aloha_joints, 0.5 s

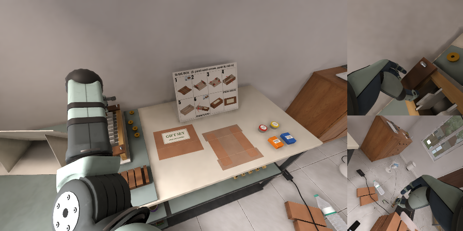R joints 122 19 0 62 15 -15 -3, 688 -418 215, 9 -5 -99, 89 -44 10, 6, tips 13 26 105, 13 52 106, 5 37 62, -8 34 55. L joints 126 55 -51 64 -20 -6 12, 325 775 104, 5 -1 -100, -46 -89 -1, 35, tips 13 -7 104, 12 -72 105, 6 -37 62, -8 -34 55. Torso joints 748. Base. Head 42 45. Camera 115 57 684, 52 48 -71, 68 -74 0
[2.207, 0.963, -0.896, 1.118, -0.355, -0.108, 0.209, 0.44, 0.013, -0.007, 0.104, 0.012, -0.072, 0.105, 0.006, -0.037, 0.062, -0.008, -0.034, 0.055, 2.138, 0.328, -0.002, 1.074, 0.261, -0.268, -0.057, 0.08, 0.013, 0.026, 0.105, 0.013, 0.052, 0.106, 0.005, 0.037, 0.062, -0.008, 0.034, 0.055, 0.748, 0.000, 0.000, 0.000, 0.741, 0.783]

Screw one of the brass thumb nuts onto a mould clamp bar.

[2.253, 0.941, -0.942, 1.140, -0.366, -0.121, 0.210, 0.44, 0.013, -0.007, 0.104, 0.012, -0.072, 0.105, 0.006, -0.037, 0.062, -0.008, -0.034, 0.055, 2.138, 0.328, -0.002, 1.075, 0.260, -0.268, -0.058, 0.08, 0.012, 0.025, 0.104, 0.013, 0.053, 0.105, 0.005, 0.037, 0.062, -0.008, 0.034, 0.055, 0.748, 0.000, 0.000, 0.000, 0.739, 0.784]
